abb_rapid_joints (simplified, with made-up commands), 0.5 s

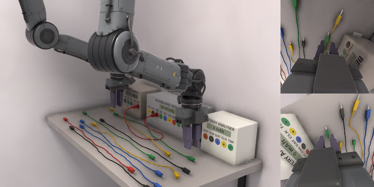R joints -19 4 -1 95 9 -78 109, 290 -293 57, -5 -9 -99, -91 43 0, 22. L joints 10 2 -13 66 4 -75 85, 470 209 56, 2 9 -100, 97 -24 0, 22. Torso joints 721. Base. Camera -576 -779 476, 75 61 -25, 63 -78 1
T_ROB_R: MoveAbsJ [-19.2,3.8,-0.9,94.8,8.6,-78.2,108.8], v10, fine, tool0;
T_ROB_R: g_MoveTo 22.1;
T_ROB_L: MoveAbsJ [10.1,2.1,-13.4,65.9,4.2,-75.3,85.0], v10, fine, tool0;
T_ROB_L: g_MoveTo 22.1;
Set_torso [720.8];
Set_base [0.0,0.0,0.0];

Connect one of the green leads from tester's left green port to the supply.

T_ROB_R: MoveAbsJ [-17.3,4.0,-1.7,87.2,6.2,-72.0,106.1], v80, fine, tool0;
T_ROB_L: MoveAbsJ [12.8,1.1,-14.2,56.1,3.7,-68.2,85.3], v80, fine, tool0;
Set_base [-0.2,0.0,0.0];
